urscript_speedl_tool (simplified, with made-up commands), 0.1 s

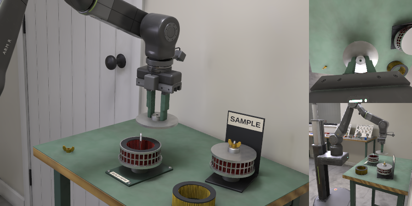R 26 440 1225, 0 100 0, 83 0 -56, 29. Base. Camera 577, 1 32 95, 100 -4 0

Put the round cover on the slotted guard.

speedl(in_tool([-0.177, 0.006, -0.042, 0.00, 0.00, 0.00]), a=5)
rq_move(212)
set_base([0.000, 0.000, 0.00])
